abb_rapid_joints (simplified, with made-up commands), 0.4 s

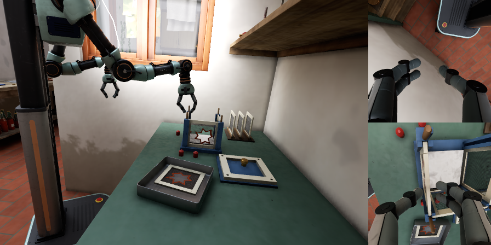R joints 30 -4 71 -9 -93 33, 608 -224 203, 14 -9 -99, 83 -52 17, 22, tips 0 -20 145, 12 19 147, -12 19 146. L joints -28 8 137 6 -107 12, 263 258 204, 2 2 -100, -99 -11 -2, 32, tips 0 25 145, 12 -24 147, -12 -24 147. Torso joints 872. Base. Camera 96 -1131 437, 46 84 -28, 89 -46 7
T_ROB_R: MoveAbsJ [30.3,-4.4,71.3,-9.3,-93.4,32.9], v10, fine, tool0;
T_ROB_R: g_MoveTo 22.2;
T_ROB_R: Set_thumb [0.0,-20.5,145.1];
T_ROB_R: Set_index [11.5,19.0,146.9];
T_ROB_R: Set_middle [-11.5,18.7,146.5];
T_ROB_L: MoveAbsJ [-27.8,8.1,136.8,6.2,-107.3,11.9], v10, fine, tool0;
T_ROB_L: g_MoveTo 31.9;
T_ROB_L: Set_thumb [0.0,25.2,145.3];
T_ROB_L: Set_index [11.5,-23.5,146.5];
T_ROB_L: Set_middle [-11.5,-24.1,146.7];
Set_torso [871.9];
Set_base [0.0,0.0,0.0];

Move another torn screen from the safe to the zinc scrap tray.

T_ROB_R: MoveAbsJ [30.0,-4.2,67.5,-9.1,-89.2,33.4], v80, fine, tool0;
T_ROB_R: g_MoveTo 8.4;
T_ROB_R: Set_thumb [0.0,-16.2,145.9];
T_ROB_R: Set_index [11.5,13.7,146.8];
T_ROB_R: Set_middle [-11.5,14.5,146.4];
T_ROB_L: g_MoveTo 32.3;
T_ROB_L: Set_thumb [0.0,25.1,145.2];
T_ROB_L: Set_index [11.5,-23.1,146.8];
T_ROB_L: Set_middle [-11.5,-23.8,146.7];
Set_base [0.2,-0.1,0.0];
